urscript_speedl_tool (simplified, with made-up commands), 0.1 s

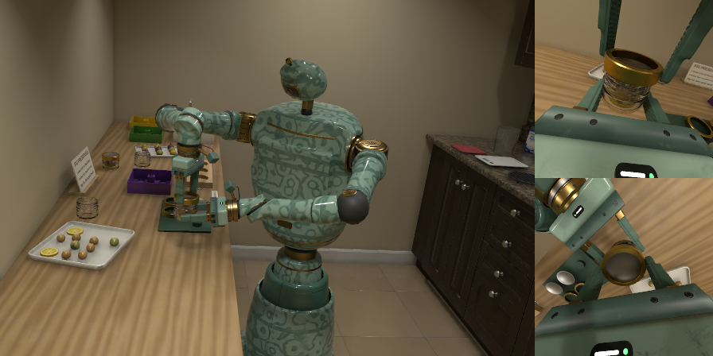R -180 544 1387, 0 100 0, -32 0 -95, 72. L -182 601 1385, -99 12 -11, -11 -1 99, 63. Base. Camera 1596, 3 32 95, 100 -10 0

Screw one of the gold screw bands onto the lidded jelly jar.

right: speedl(in_tool([0.001, 0.003, 0.016, 0.00, 0.00, 0.66]), a=5)
right: rq_move(112)
left: speedl(in_tool([0.000, 0.000, 0.000, 0.00, 0.00, 0.00]), a=5)
left: rq_move(131)
set_base([0.000, 0.000, 0.00])
